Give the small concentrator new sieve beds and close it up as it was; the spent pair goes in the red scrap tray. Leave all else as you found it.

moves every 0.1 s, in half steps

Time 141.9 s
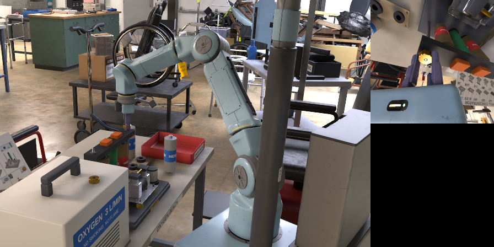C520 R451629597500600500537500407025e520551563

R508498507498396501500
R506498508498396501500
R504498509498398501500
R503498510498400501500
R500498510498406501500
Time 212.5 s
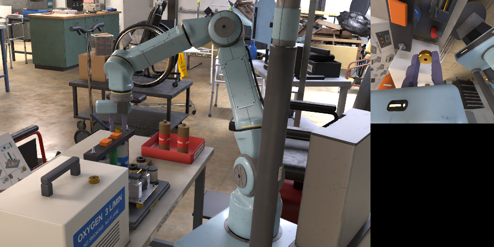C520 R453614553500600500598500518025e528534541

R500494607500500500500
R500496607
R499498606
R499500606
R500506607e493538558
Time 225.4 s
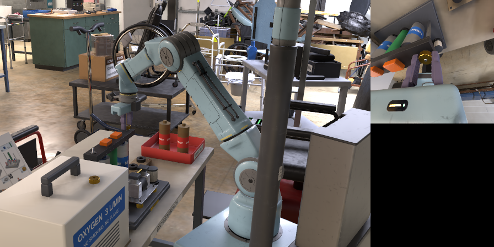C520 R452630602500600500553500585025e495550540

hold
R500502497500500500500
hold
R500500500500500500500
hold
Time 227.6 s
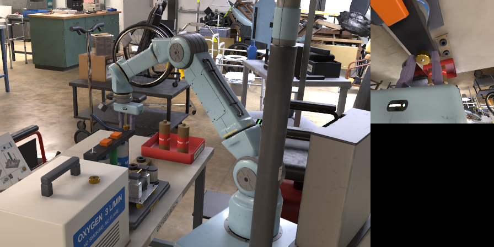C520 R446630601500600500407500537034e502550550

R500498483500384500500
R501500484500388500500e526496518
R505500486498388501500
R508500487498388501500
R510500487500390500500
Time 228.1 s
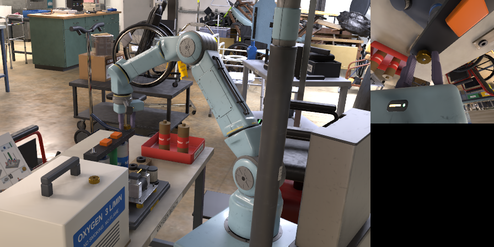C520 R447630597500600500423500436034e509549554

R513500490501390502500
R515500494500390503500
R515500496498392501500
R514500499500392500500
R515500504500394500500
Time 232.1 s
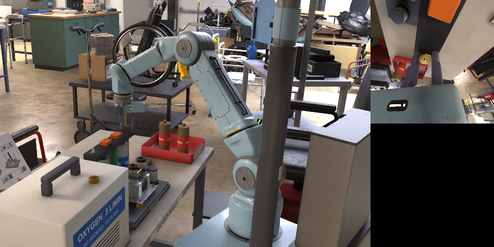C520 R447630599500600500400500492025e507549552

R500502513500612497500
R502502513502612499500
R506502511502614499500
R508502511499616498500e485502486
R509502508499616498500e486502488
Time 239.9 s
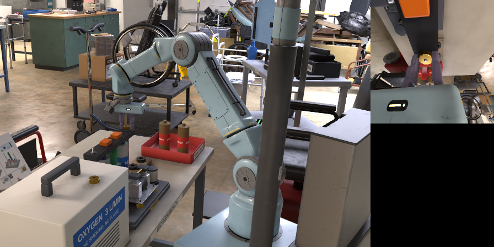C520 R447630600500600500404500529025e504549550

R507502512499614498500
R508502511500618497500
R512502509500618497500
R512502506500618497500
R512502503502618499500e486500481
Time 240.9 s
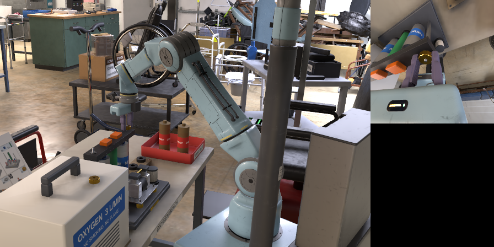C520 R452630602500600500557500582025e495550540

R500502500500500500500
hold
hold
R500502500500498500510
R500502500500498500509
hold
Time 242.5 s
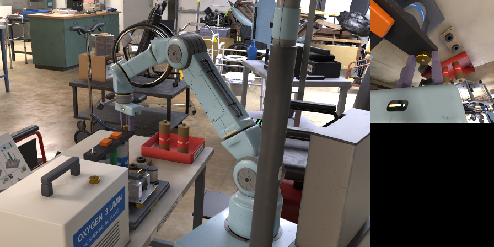C520 R447630602500600500423500564034e501551548

R491500484500382500500e523498520
R496500485500384500500
R498500484498384501500
R501500482498386501500
R506500485500388500500
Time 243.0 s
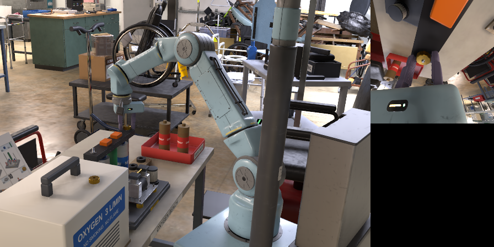C520 R446630598500600500408500461034e507550553

R509500488500390500500
R512500489498388501500
R513500490498388501500
R515500494500390503500
R515500496500392503500
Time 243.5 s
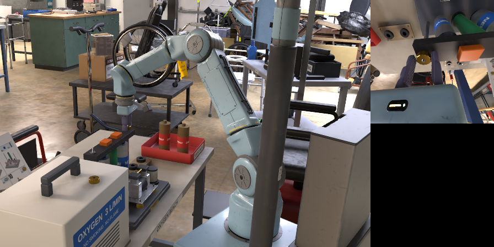C520 R450631596499600500487500401034e514548557

R516498501500392500500
R515500504500394500500e529506526
R512500506498396501500e529508528
R513500510498396501500e525508526
R510500510501396502500e522508523
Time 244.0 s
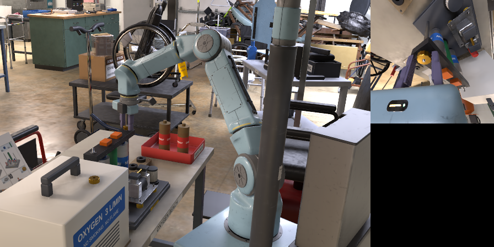C520 R453630597500600500577500436034e521550563

R508500511501398502500
R505500514498400501500
R500500513498406501500
R496500511500418500500
R495500506500450500500
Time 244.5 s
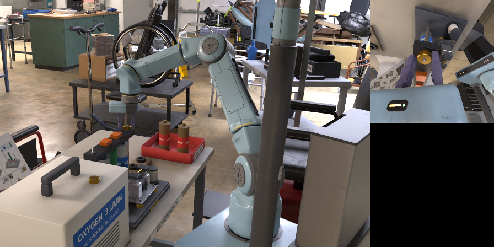C520 R454630600500600500599500515034e524553569

hold
hold
hold
R499500498500500500500
hold
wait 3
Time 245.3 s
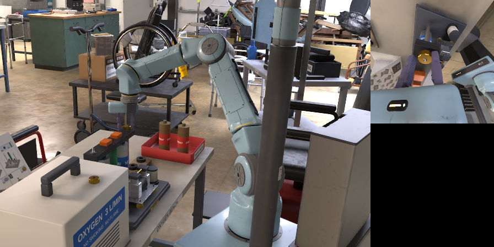C520 R453630600500600500598500518034e524554570

R499500498500500500466
hold
hold
hold
hold
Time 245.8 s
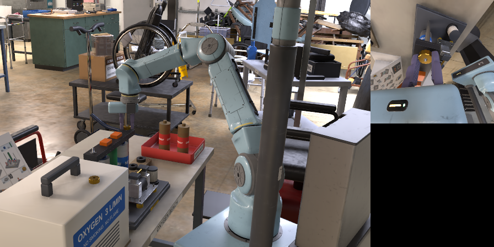C520 R453630600500600500598500518025e524554569

hold
R500500500500512500500
R499500496500538500500
R500502493500564500500
R498502491500586500500
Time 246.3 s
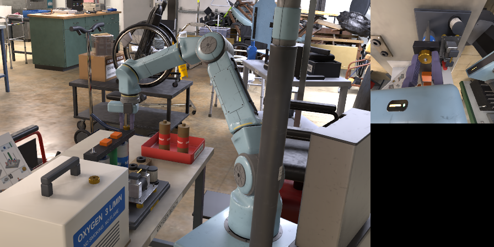C520 R453630599499600500599500483024e523552568

R497502490502598499500e488490481
R494502489500602497500e486490481
R493502490499602498500
R491502492499604498500
R491502494499606498500
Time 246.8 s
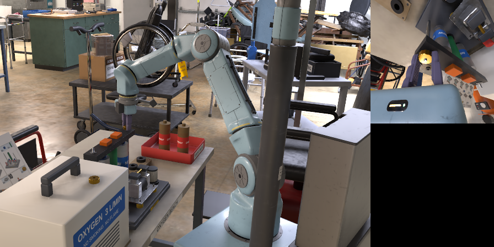C520 R451630597499600500542501409024e519549562

R489502496499608498500
R489502498499608498500
R489502498499608498500
R488502501498610497500
R490502503498604497500e477506490
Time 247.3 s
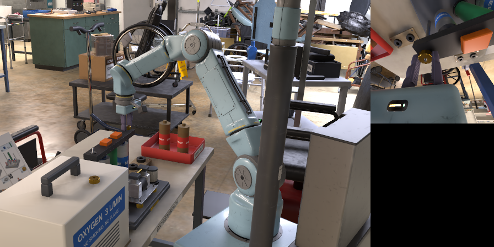C520 R448630597499600501445500417024e512548556

R492502503499586498500
R495502504499568498500
R497502502499552498500
R497502502499544498500
R497502502499542498500
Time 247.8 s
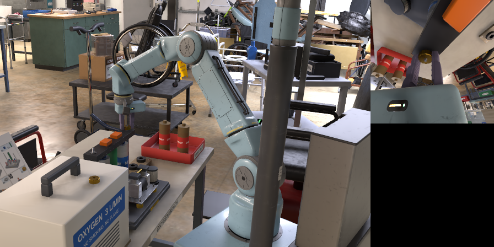C520 R447630599499600501409500459024e509549553

R497502502499540498500
R497502502499540498500
R497502502499542498500
R498502501499542498500
R498502501499536498500
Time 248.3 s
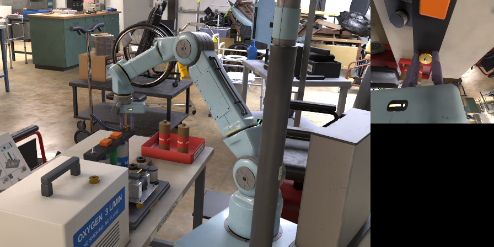C520 R447630600499600501400500496024e506549552

R498502501499526498500
R497502500499518498500
R497502500499516498500
R499502498499516498500
R499502498499514498500
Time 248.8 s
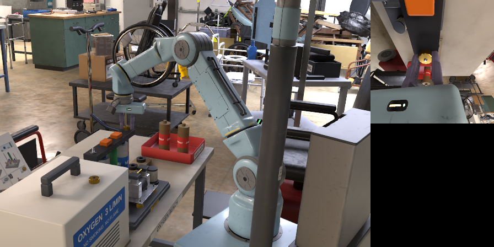C520 R447630600500600501401500513024e505549551

R500500500500500500500
hold
hold
hold
hold
R500500500500498500510
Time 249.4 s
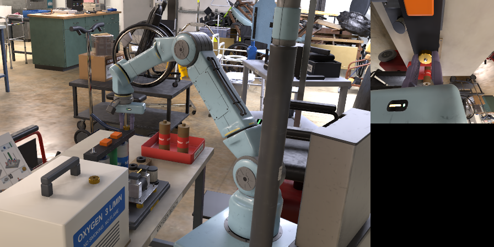C520 R447630600500600501401500512024e505549551

hold
R500500500
hold
hold
R497494500
R496482501
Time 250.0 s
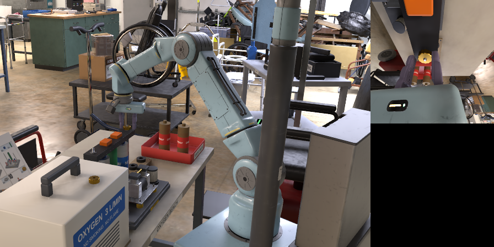C520 R447629600500600501401500512035e505549551

R495474494
R498472484499498498500
R500470460500486500500
R500466433500470500500
R502464409500444500500
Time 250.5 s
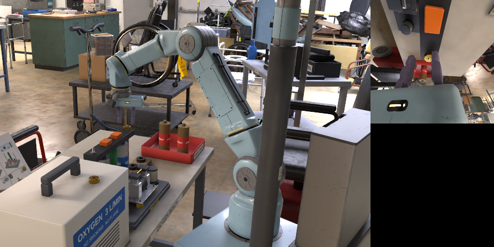C520 R446621589500600501400500495035e508544545

R502466399500416500500
R502466396500400500500
R501466394500392500500
R502470396499392498500
R503472393499390498500
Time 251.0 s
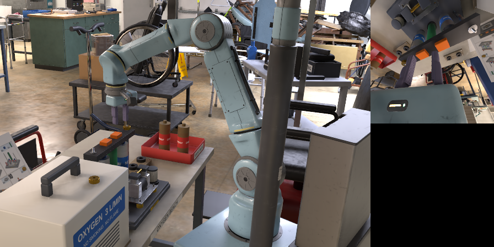C520 R446612561500600501447500415035e517534533

R504474392498390501500
R503478390498390501500
R503482390499390498500
R503486393499390498500
R505488389498388501500
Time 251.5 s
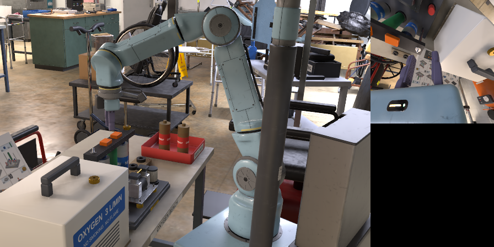C520 R447607531500600500547500412035e523530524

R505492389498390501500
R502498389500390500500e500498490
R501504392500390500500
R501512394499396498500
R501520392497404500500
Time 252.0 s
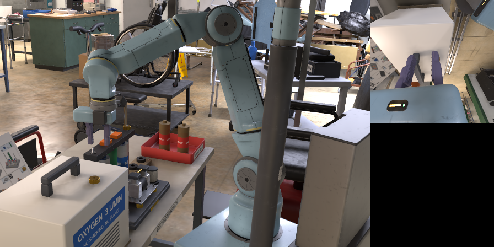C520 R447608500500600501600500494035e522529520

R500528403498426501500
R501532417500454500500
R498532444500480500500
R498530474498494501500
R501522494
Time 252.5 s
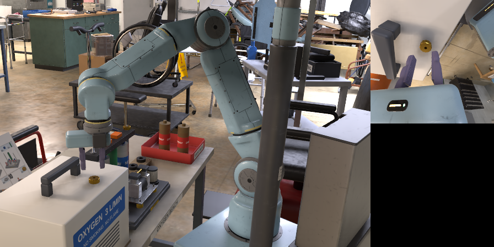C520 R447616485500600500597500525035e513532519

R500512500
R499506498
hold
hold
R501500502
hold
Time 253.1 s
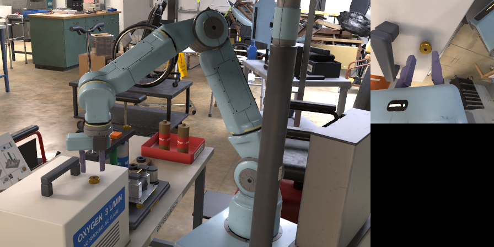C520 R447618485500600500597500524035e513533519

hold
R501500502
hold
hold
R500504500
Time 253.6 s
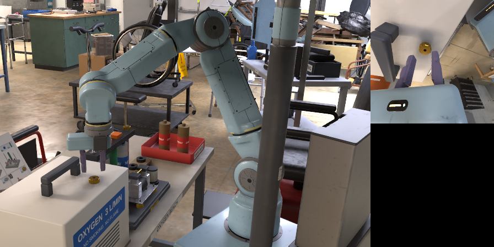C520 R447618485500600500597500524035e513533519

R500514500
R500528500
R499534498
R497532500
R497520500
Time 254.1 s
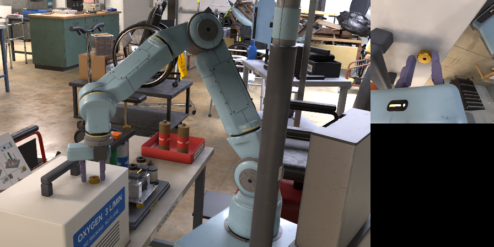C520 R447625485500600500597500524035e509535520

R494510499
hold
R497502500
hold
R500502500
R500502500502500499488
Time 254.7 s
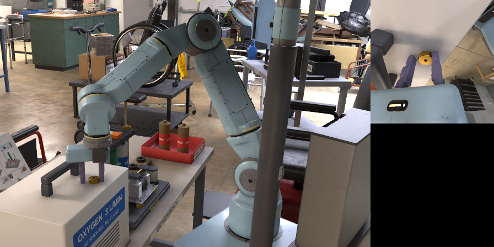C520 R446625485499600500597501524034e508535520

hold
hold
R501502502499500498500
hold
R503496510500500500496
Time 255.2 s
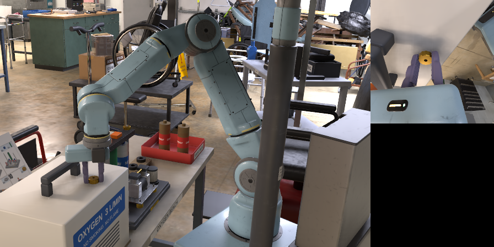C520 R446625485500600500597500524025e508535520

R504488522
R507482547500502500500
R508482571
R504482589499502498500
R496482598
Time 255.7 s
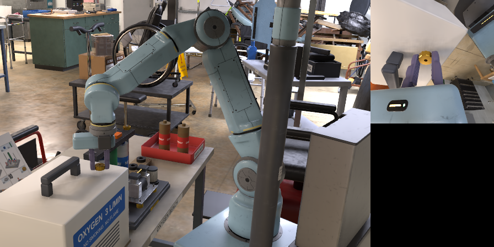C520 R448621499500600500597500523025e516533525

R487486602500502500500
R479490603500504500500
R470492597
R463494595502502499500
R461494594503504500500
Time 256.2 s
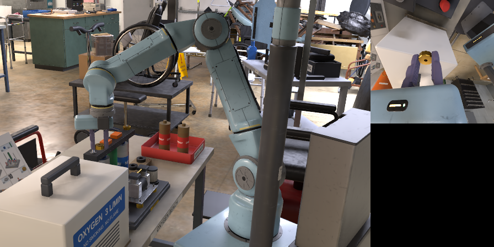C520 R442618527501600500598500521025e516536535

R459496588
R463498575
R473500555500500500500
R486508531
R494516512
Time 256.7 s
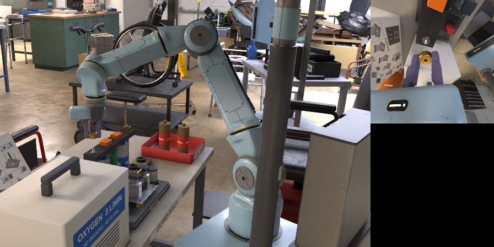C520 R434618544500600500598500519025e511541543

R498516501
R500510500
R500504500
R500502500
hold
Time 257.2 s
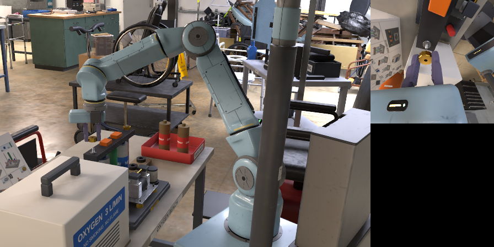C520 R433621545500600500598500519025e510542544

hold
R500516500
R500532503
R500534503
R500526500
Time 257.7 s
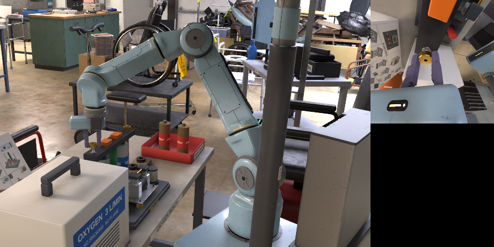C520 R433627545500600500598500519025e508544545

R500520500
R500518500500502500500
R500510500
hold
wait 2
R500502500500506500500
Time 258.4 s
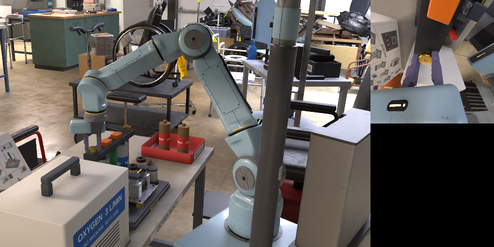C520 R433630545500600500598500519025e507545546

R502502496500534500500e500498497
R501502492500568500500
R500504487500590500500
R498504487500604500500
R496504488502608499500
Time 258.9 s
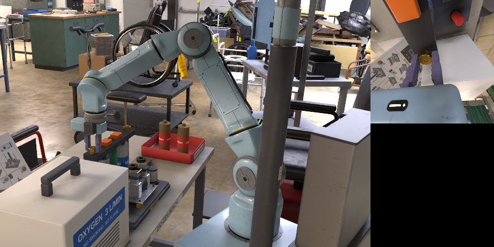C520 R433630543499600500590500457025e507543541

R492504489500608497500
R491504492499606498500
R488504494500608500500
R488504497502610499500
R487504500499610498500
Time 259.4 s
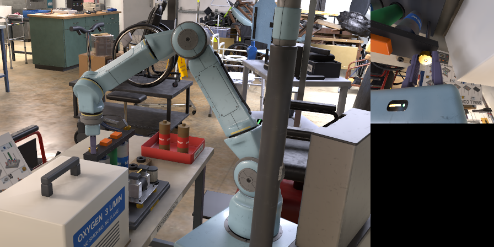C520 R431630541500600500511500401025e503541532

R487504502500612500500
R486504505502612499500
R489504508500614497500
R491504512500614500500
R492504513502614499500e486504485
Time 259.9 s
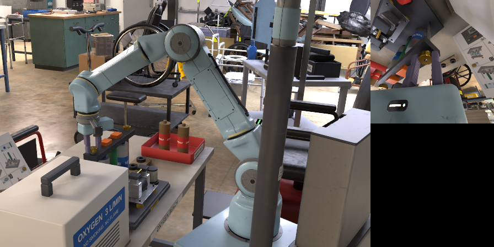C520 R428630542499600500419500442025e499542525

R496504515502612499500
R499504516502614499500
R502504516502616499500
R505504516502618499500
R508504514502616499500
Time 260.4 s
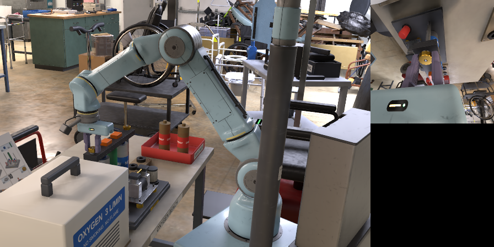C520 R427630545499600500410500543025e496542520

R511504514500616497500
R513504510500614497500
R514504509502612499500
R515504506502602499500
R514504505500588497500
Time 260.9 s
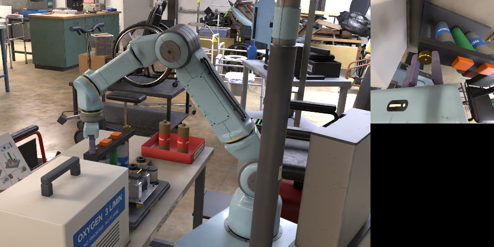C520 R430630547499600500492500600025e494542512

R510504503500558497500
R507504502502522499500
hold
hold
R500500500500500500500
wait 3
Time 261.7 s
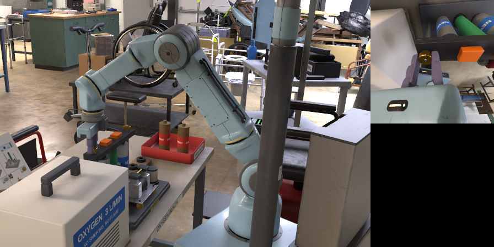C520 R431630547499600500517500598025e494542510

R501500502500500500510
R501500502500500500509
hold
R499500498
R497500500500492500500
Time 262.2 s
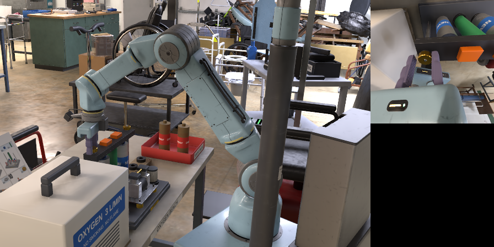C520 R431630547499600500517500599034e494542510

R495502504500464497500
R493504508499432498500
R488504504500404500500
R486500498500388503500
R486500491498384501500
